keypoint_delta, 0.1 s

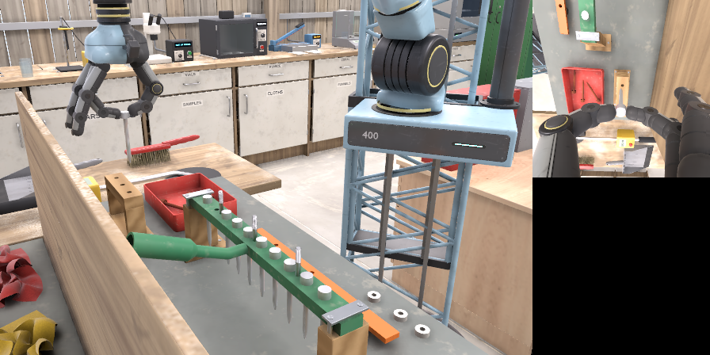R -284 223 926, -1 100 0, -85 -1 -52, 13, tips 0 -20 157, 30 96 176, 0 16 159, -30 96 176. Camera 495, 0 36 93, 100 1 0

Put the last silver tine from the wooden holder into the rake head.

R535471475491501494513501508t500505498i500498501m500493497r500499500
